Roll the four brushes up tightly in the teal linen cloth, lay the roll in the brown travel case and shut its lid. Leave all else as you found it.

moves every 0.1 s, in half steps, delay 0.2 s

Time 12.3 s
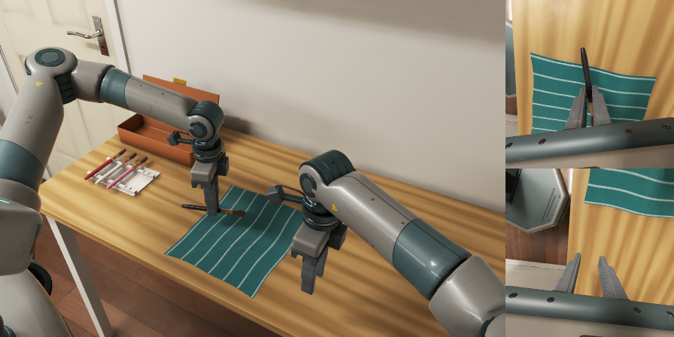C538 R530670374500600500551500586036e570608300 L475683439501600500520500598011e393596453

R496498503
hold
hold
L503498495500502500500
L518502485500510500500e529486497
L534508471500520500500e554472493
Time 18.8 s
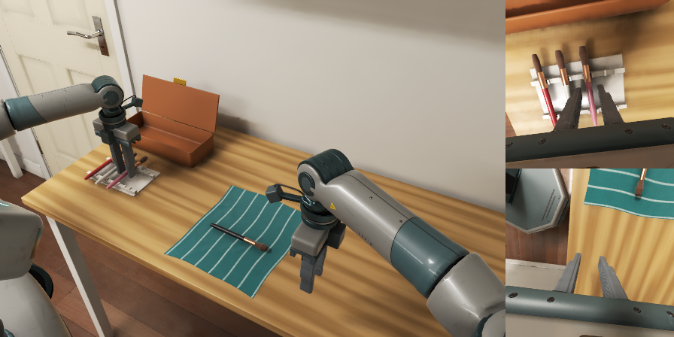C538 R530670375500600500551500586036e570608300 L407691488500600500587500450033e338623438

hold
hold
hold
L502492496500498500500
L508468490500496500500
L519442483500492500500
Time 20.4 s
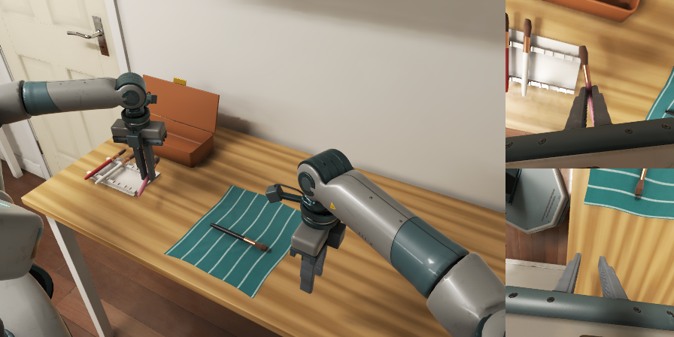C538 R530670375500600500551500586036e570608300 L432681468500600500600500494011e352607444

L586502426498452499500e586452522
L584502425499452497500
L584502425501454498500
L585502428501454498500
L586502426498454499500
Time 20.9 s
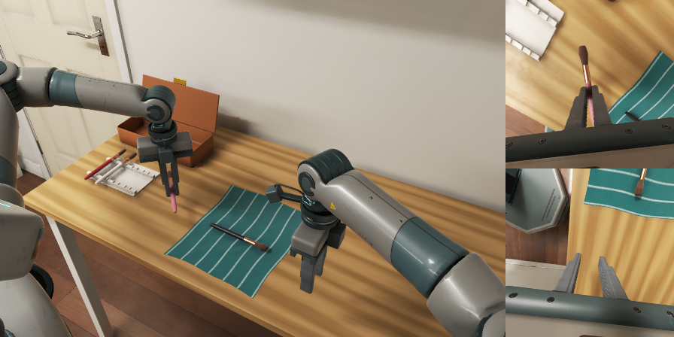C538 R530670375500600500551500586036e570607300 L449682454499600500596501527011e366598448

L586502426498452499500e606462506
L586502426499452497500
L586502426501452498500
L584502425501452498500
L583502427500454500500
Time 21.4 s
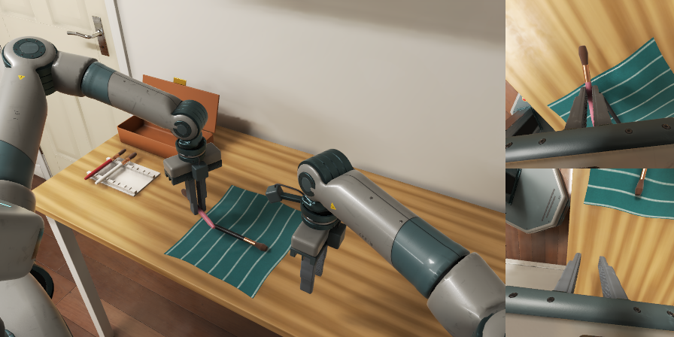C538 R530670375500600500551500586036e570607300 L468683438499600500581500558011e389588450

L579502431498456499500e604480484
L570502438498462499500e593488485
L547500460499474497500
L523498478
hold
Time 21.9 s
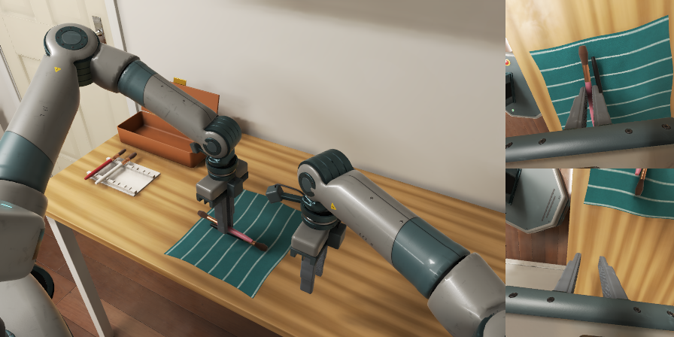C538 R530670375500600500551500586036e570607300 L487684423499600500555500584011e415581446

hold
hold
L500514500
L498530499
L498544499
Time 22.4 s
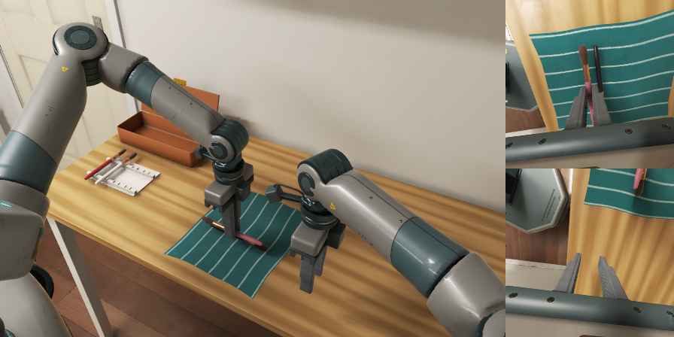C538 R530670375500600500551500586036e570607300 L488684421500600500552500585011e416581446

L498542499
L498536499
L499526497500500500510
L499514497500498500506
L499506497
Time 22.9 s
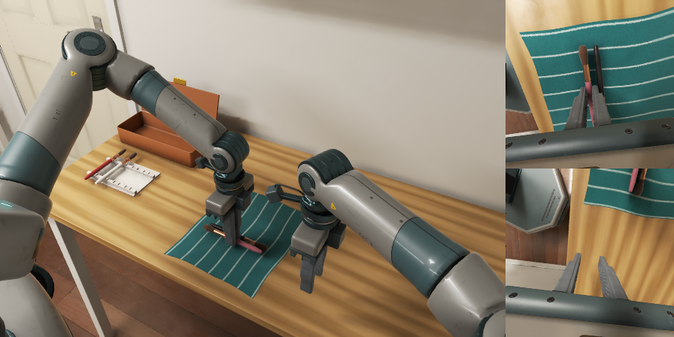C538 R530670375500600500551500586036e570607300 L488693422500600500552500585011e418585447

hold
L497494496
L496470500
L487444507
L465430526e437480502
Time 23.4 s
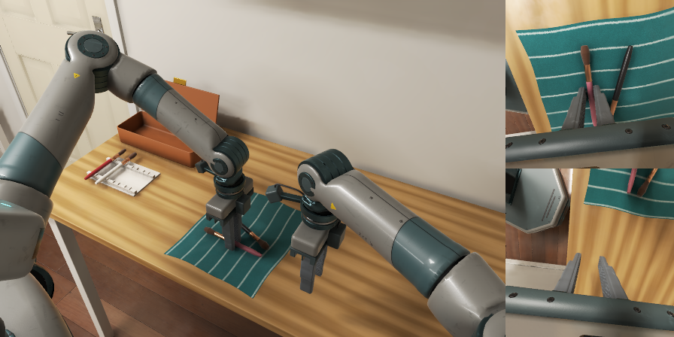C538 R530670375500600500551500586036e570607300 L488694421500600500552500586017e418584447

L438432546500498500500e408490506
L425452557500484500500e399502509
L423470558500470500509e405508507
L425484557501460503500e412514507
L424490559501458503500
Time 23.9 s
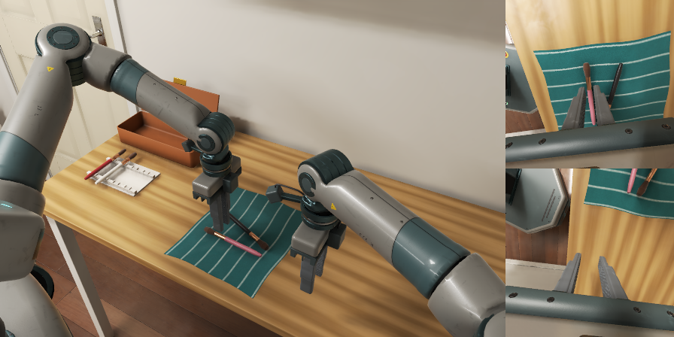C538 R530670375500600500551500586036e570607300 L478682429501600500547500588017e399582448

L421492562502456501500
L418494562502456501500
L418494562502456501500
L418492562501456503500
L421492562502456501503
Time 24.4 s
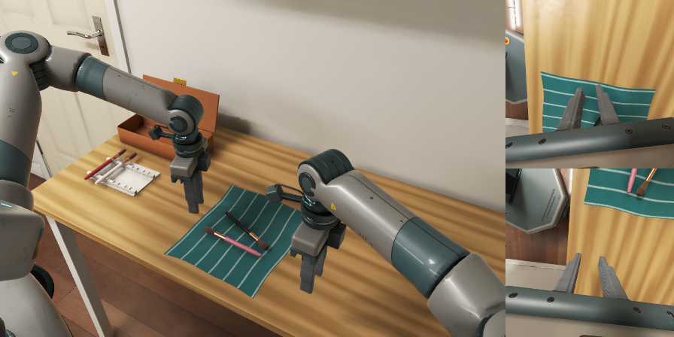C538 R530670375500600500551500586036e570607300 L461680443501600500517500599026e378587448

L421492562502456501500e416546491
L420492563502456501500
L418494562499456502500
L418492562499456502500
L418492562502456501500
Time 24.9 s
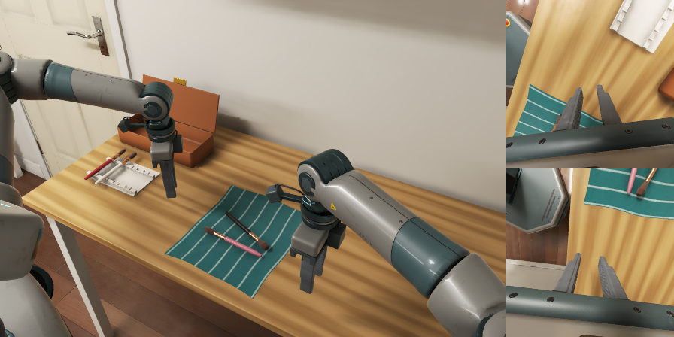C538 R530670375500600500551500586036e570608300 L443679457501600500484500599029e359597445

L418492562502456501500
L418494562502454501500
L418492562501454503500
L419492561501456503503
L419492561501456503500
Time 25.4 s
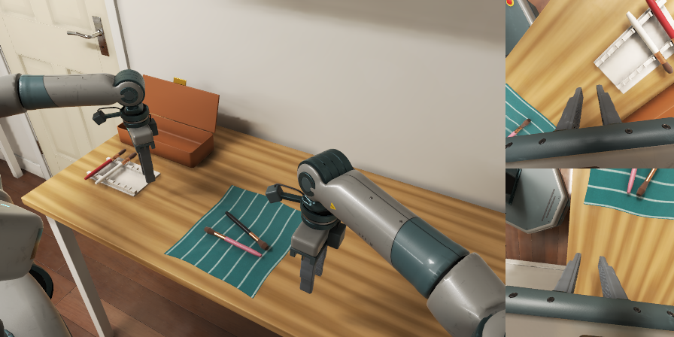C538 R530670375500600500551500586036e570608300 L427678470501600500455501589029e347607442

L418492562502456501500
L418492562502456501500
L420492563502456501500
L424492559501458503500
L433492552501464503500
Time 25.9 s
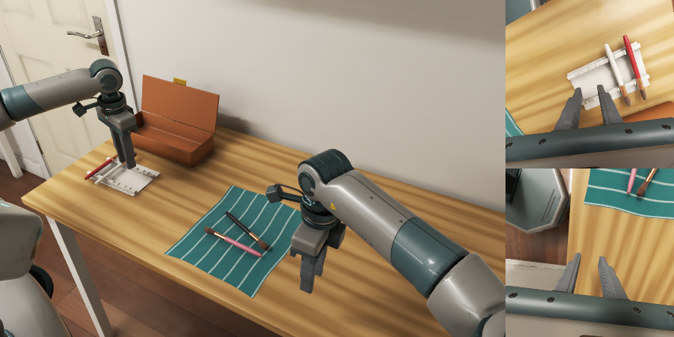C538 R530670375500600500551500586036e570608300 L408677485501600499426501567032e337623437

L454492534501476503500
hold
hold
hold
hold
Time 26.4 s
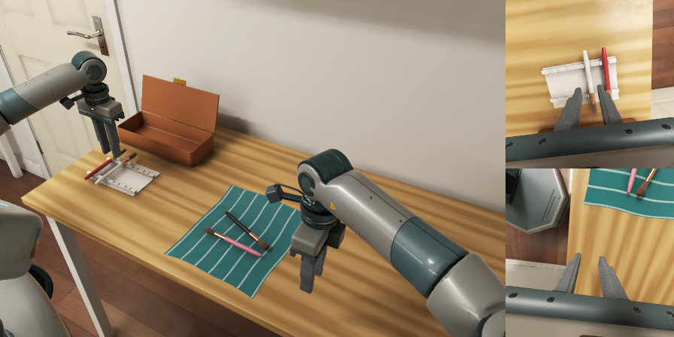C538 R530670375500600500551500586036e570608300 L397677493500600499414501550032e337626437

L501520498
L503544499
L503562499
L503564499503498499500
L501554498
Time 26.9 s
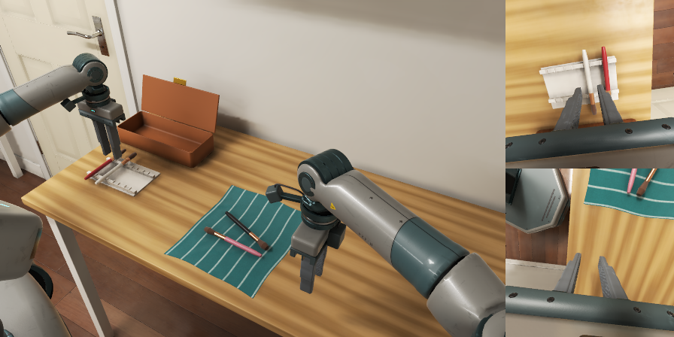C538 R530670375500600500551500586036e570608300 L398681494500600499414500550032e336627437

L501540498
L501522498500500500500
hold
hold
L499496497500500500468
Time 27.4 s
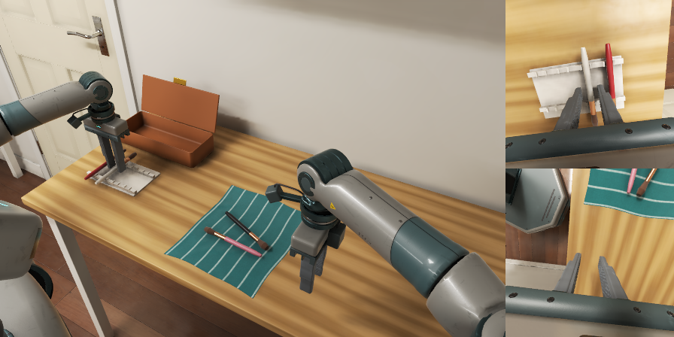C538 R530670375500600500551500586036e570608300 L398691494500600500413500550032e336629436

hold
hold
hold
L500492496
L505470491500504500500
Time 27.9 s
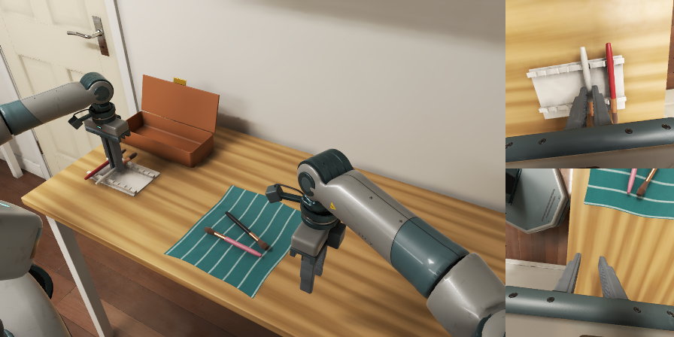C538 R530670375500600500551500586036e570608300 L398691494500600500413500550011e336629436

L514446483500508500500
L532436467500518500500
L550444450500526500500
L567466436500536500500
L576484428500540500500e519454515
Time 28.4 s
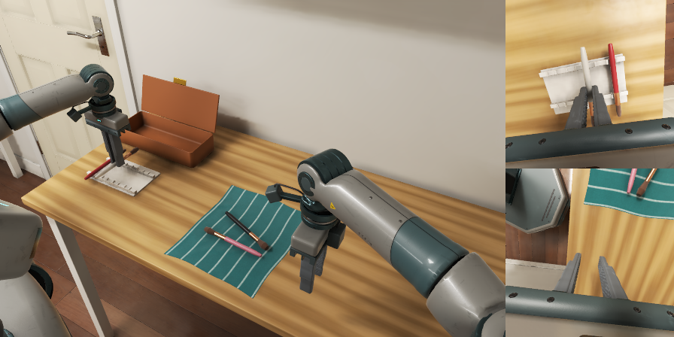C538 R530670375500600500551500586036e570608300 L403682490500600500418500557011e337625437

L581496423498544499500e526450514
L584502418499546497500e534442516
L586502417499546497500e541432518
L585500419499546497500e547432519
L585502419498546499500e561428522
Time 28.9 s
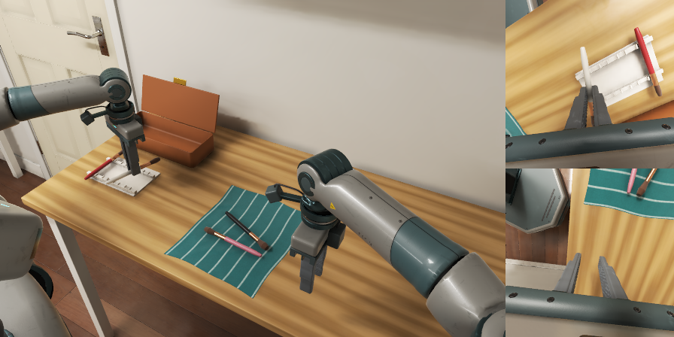C538 R530670375500600500551500586036e570608300 L420681474499600501440499580011e343613440

L585502419498546499500e570428522
L585502419498544499500e577430522
L584502421499544497500e581436519
L584502421499544497500e583444518
L584502421499546497500e593446517
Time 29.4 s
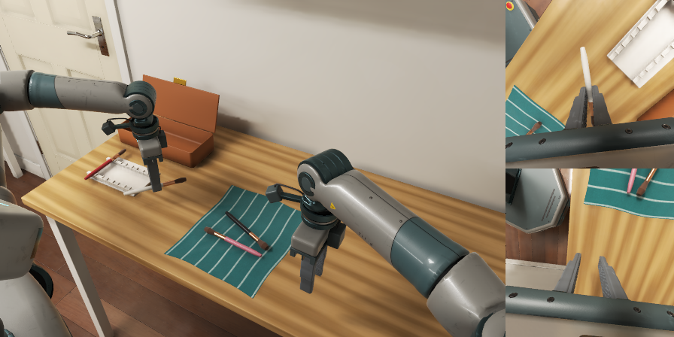C538 R530670375500600500551500586036e570608300 L439682457499600500470499595011e357598445

L585502419498546499500e599450515
L587502420498546499500e604454514
L587502420498544499500
L586502422499544497500
L586502422499546497500
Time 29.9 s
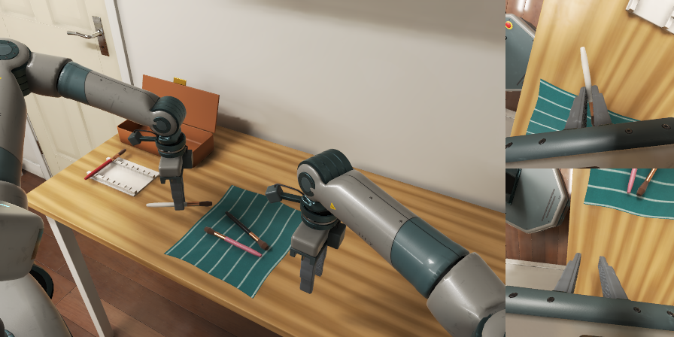C538 R530670375500600500551500586036e570607300 L457683441499600500504500600011e378587448

L584502421499546497500
L585502419499546497500e615480494
L584502421500544500500e614486492
L577502426500540500500
L567500436498534499500
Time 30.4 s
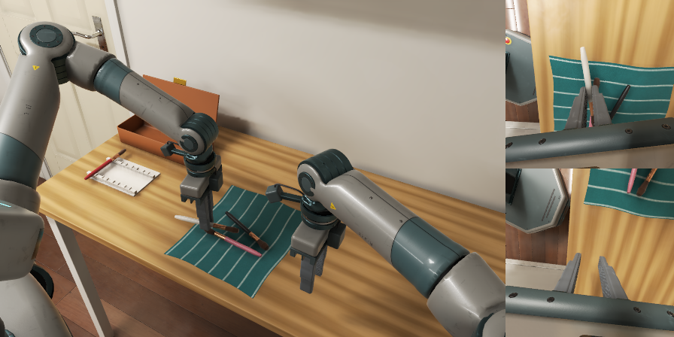C538 R530670375500600500551500586036e570607300 L476684424500600500537500593011e403580447

L542500457499524497500
L521498478
hold
hold
hold
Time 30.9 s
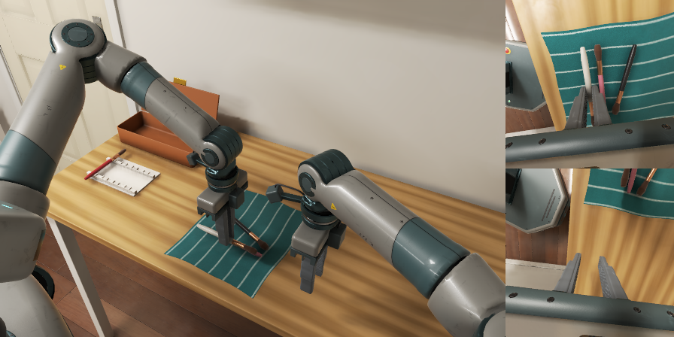C538 R530670375500600500551500586036e570608300 L485684416500600500552500585011e415579445

hold
hold
L498514499
L498530499
L498542499
L498542499
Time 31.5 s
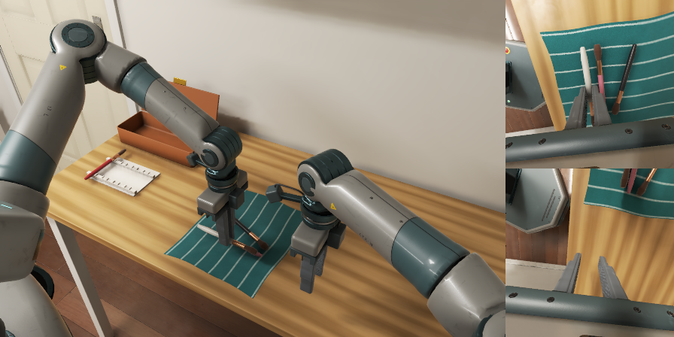C538 R530670375500600500551500586036e570608300 L485687416500600500552500585011e416580445

L499536497
L499526497500500500510
L497514496500500500506
hold
hold
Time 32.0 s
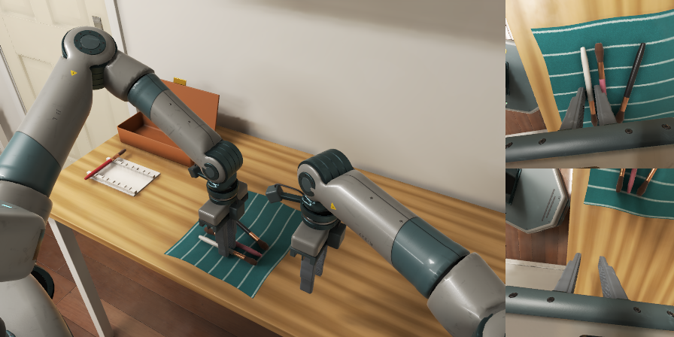C538 R530670375500600500551500586036e570608300 L485694416500600500552500585021e418583446

L499494497
L502472501
L503450511e483486498
L513450539e478494502
L522470569e485510507
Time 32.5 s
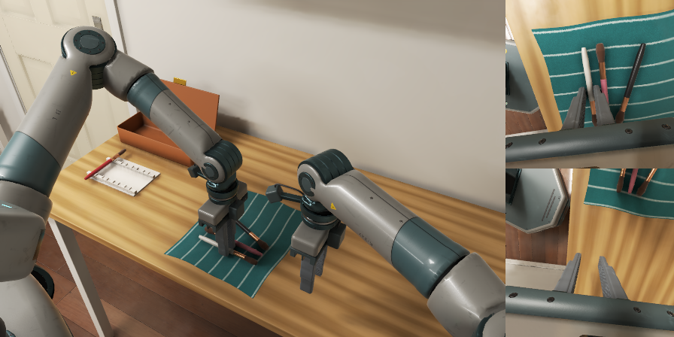C538 R530670375500600500551500586036e570608300 L485691417500600500552500585017e417581446

L528490591e494522511
L530500599e500526512
L529500600e506528510
L529500598
L527500588
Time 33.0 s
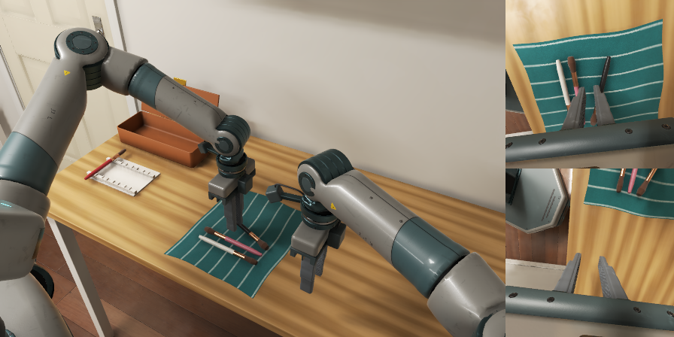C538 R530670375500600500551500586036e570607300 L491688435500600499552501585017e414585448

L524500572
L516500545
hold
hold
hold
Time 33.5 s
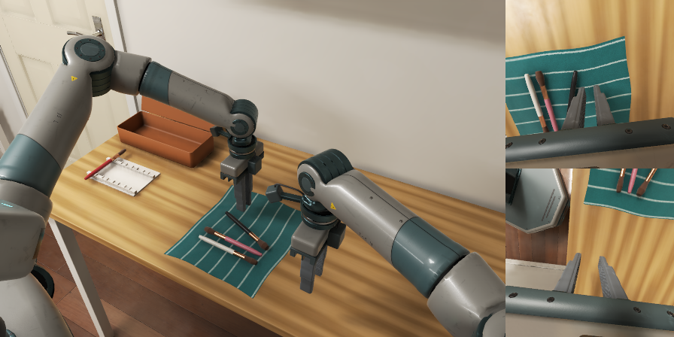C538 R530670375500600500551500586036e570607300 L495688449500600499552500585017e416588449

L499512497
L497526496
L494534490
L490528481
L483516473
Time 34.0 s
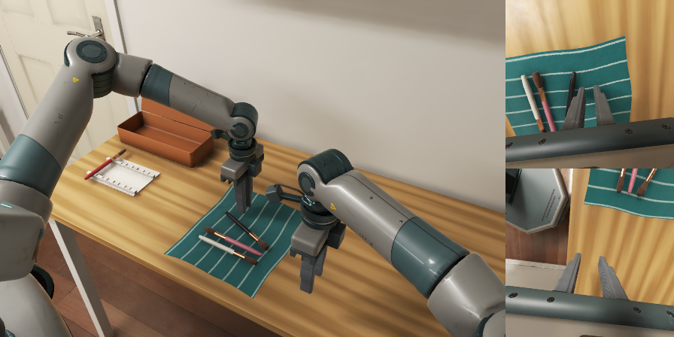C538 R530670375500600500551500586036e570607300 L495692449500600500552500585017e417590449

L480506466
L482498467
L483496468
L483496473
L484498475
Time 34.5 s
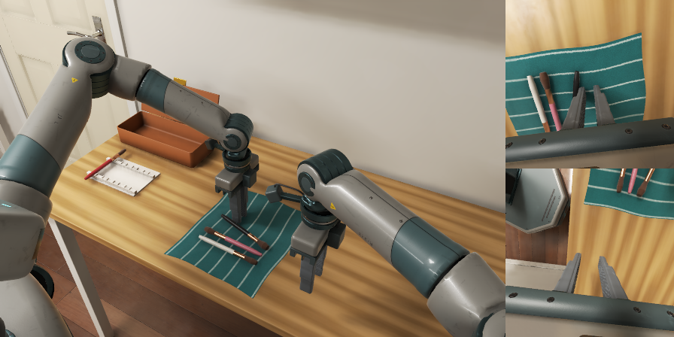C538 R530670375500600500551500586036e570607300 L491694443500600500552500585017e415589449

L486498479
L490498481
L491498484
L492494486
L491470495
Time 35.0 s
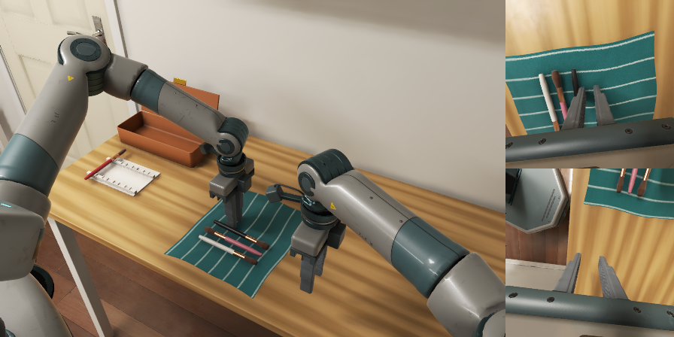C538 R530670375500600500551500586036e570607300 L488694439500600500552500585017e413588449

L486442508e473486499
L461428526
L433434543500506500500
L415454551500518500500
L409472553500532500509
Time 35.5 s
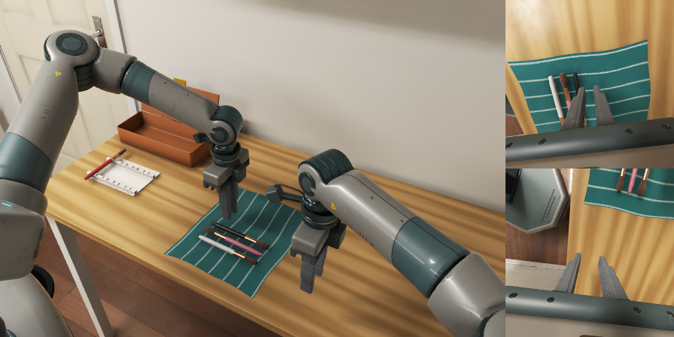C538 R530670375500600500551500586036e570607300 L482684442500600500553500585017e403585449

L407484554501542503500
L406490556501546503503e405538503
L406492556501548503500
L405492557502546501500
L403492556502546501500
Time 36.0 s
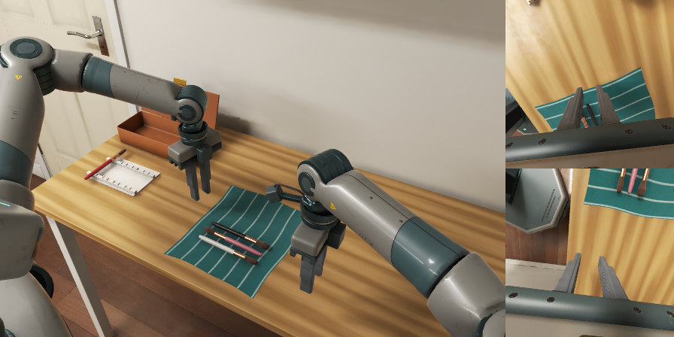C538 R530670375500600500551500586036e570608300 L462680454500600500575500566027e380591450

L402492558502546501500
L403492556500548500500
L405492557500548500503
L405492557501546503500
L403492556501546503500
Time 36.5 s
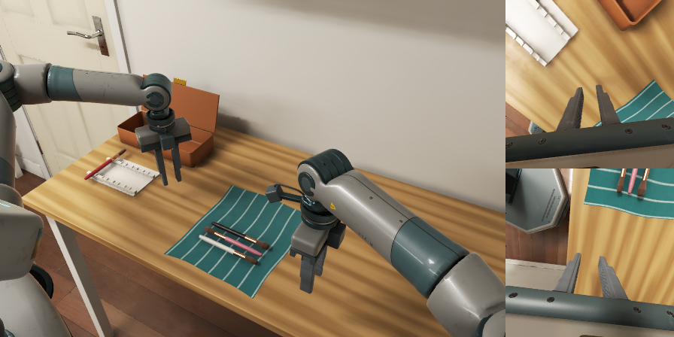C538 R530670375500600500551500586036e570608300 L441679467501600500593499536027e359601446

L403492556502546501500
L403492556502546501500
L403494556502546501500
L403492556501548503500
L403492556501548503500
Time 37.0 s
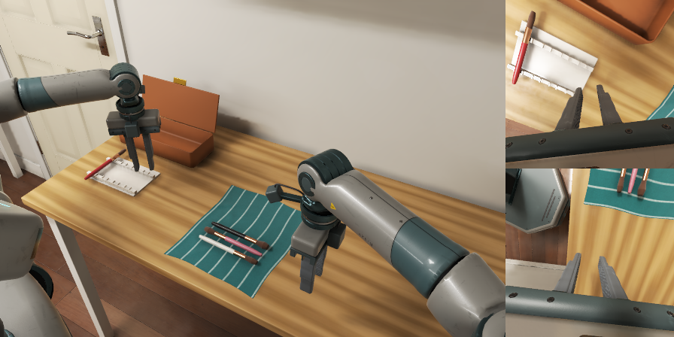C538 R530670375500600500551500586036e570608300 L420678480501600500600499502030e344613441

L405492557502548501503
L405492557502546501500
L405492557502546501500
L409490553502544501500
L419492547502538501500
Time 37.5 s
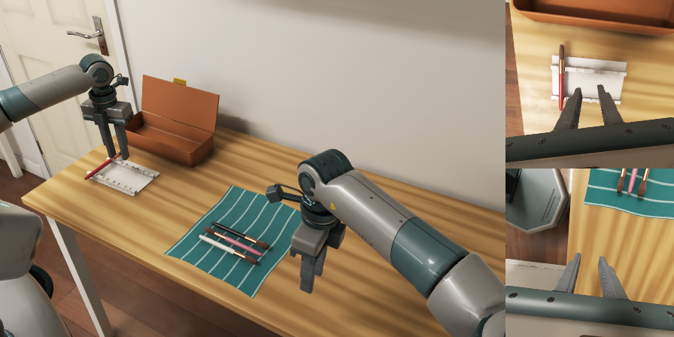C538 R530670375500600500551500586036e570608300 L399677493501600499594499467033e337624437

L447492530503526504500
L473494515
hold
L499496497502500501500
hold
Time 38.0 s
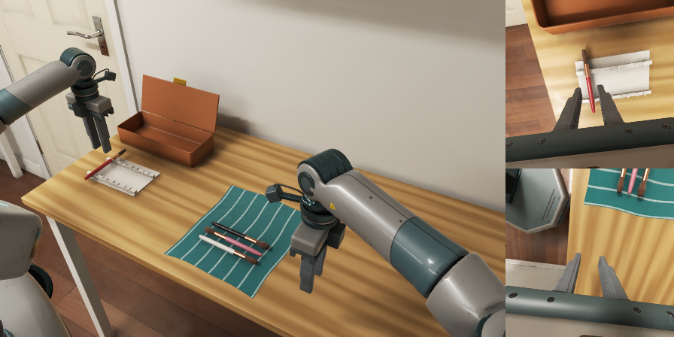C538 R530670375500600500551500586036e570608300 L389676499500600500587500450033e335627436

hold
L499520497
L497542496e495504497
L496562495
L496564495
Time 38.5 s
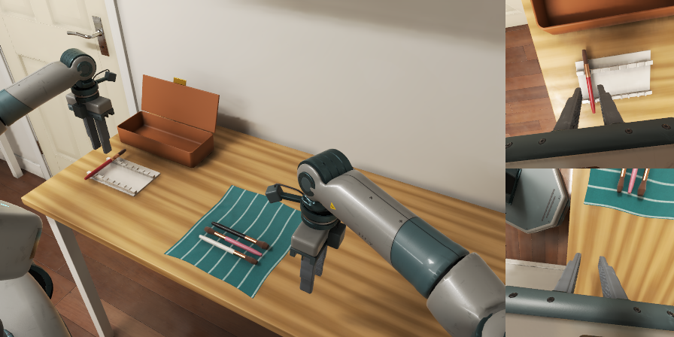C538 R530670375500600500551500586036e570608300 L389679499500600500587500450033e335629435

L498554495
L498540495
L500522496
hold
hold
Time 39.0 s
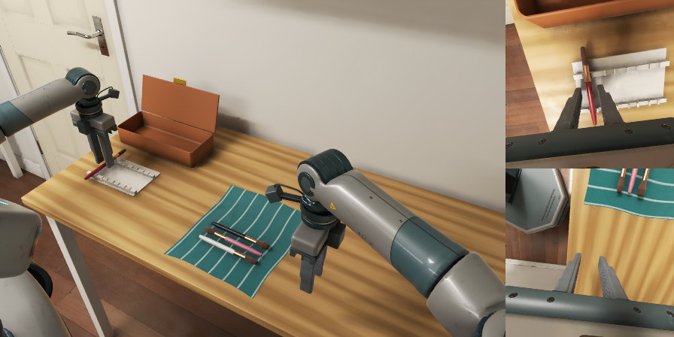C538 R530670375500600500551500586036e570607300 L388691499500600500587500450033e333631434

L499496497500500500468
hold
hold
hold
L500492496
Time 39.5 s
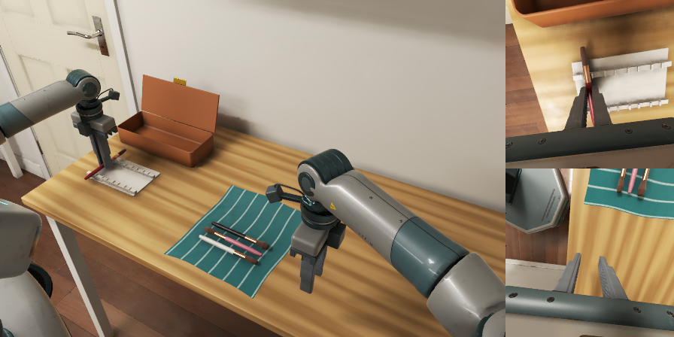C538 R530670375500600500551500586036e570607300 L388691499500600500587500450011e333631434

L508472490500496500500
L517448482500492500500
L535436465500484500500
L552442446500476500500
L568464430500468500500
L581484419500462500500
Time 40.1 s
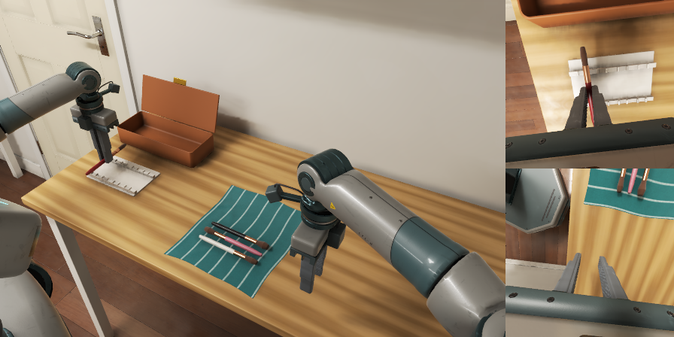C538 R530670375500600500551500586036e570607300 L393682494500600500591500458011e334630435

L586498413498458499500
L590500410499456497500
L591502408499456497500
L594502408499456497500e535446524
L594504408498456499500e546440528
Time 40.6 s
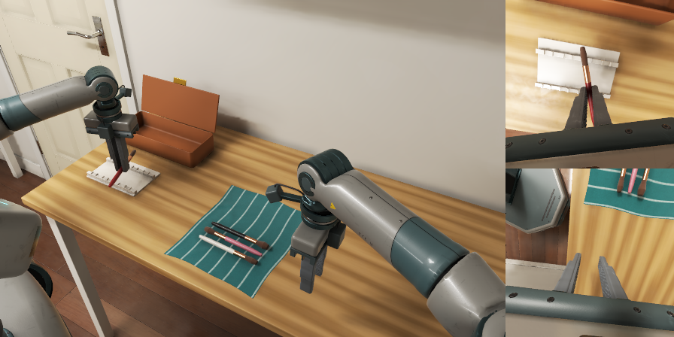C538 R530670375500600500551500586036e570607300 L412681476499600501599501487011e337623437

L594504408496456498500
L594502408499456497500
L594502408499456497500
L594502408499456497500
L594502408498456499500e596428529
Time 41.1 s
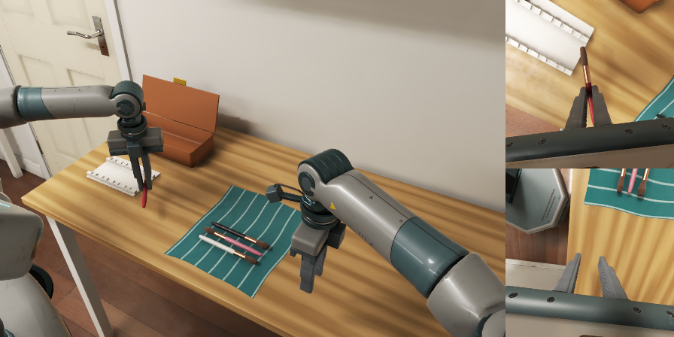C538 R530670375500600500551500586036e570608300 L432682457499600501598500520011e349609443

L594502408498456499500e604432527
L594504408498456499500
L594504408499456497500
L596502409499456497500
L596502409499456497500
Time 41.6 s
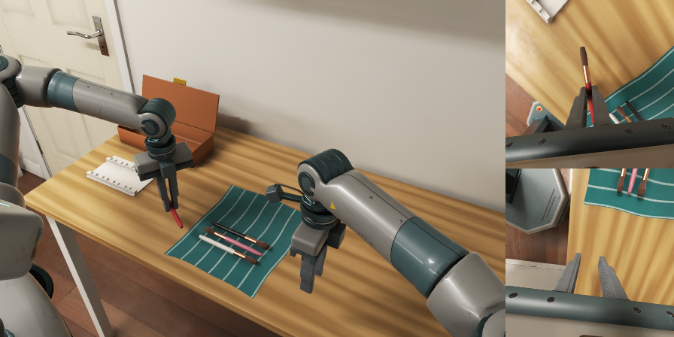C538 R530670375500600500551500586036e570607300 L452683438499600501586501551011e372593448

L596502409499456497500e637452500
L594504408499456497500e638460493
L592502411499456497500e635466487
L583502420498460499500e624472481
L570502431498468499500
